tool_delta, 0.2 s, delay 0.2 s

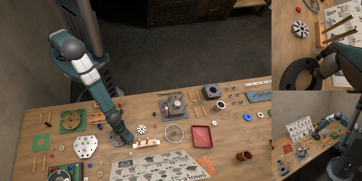R -71 994 223, -26 96 -7, 83 18 -53, 11, tips 14 29 124, 17 65 125, 6 43 69. Base. Camera 1014, -1 87 49, 100 1 0

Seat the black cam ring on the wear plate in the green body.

R493499503503511515489t505532487i504471487m500500496
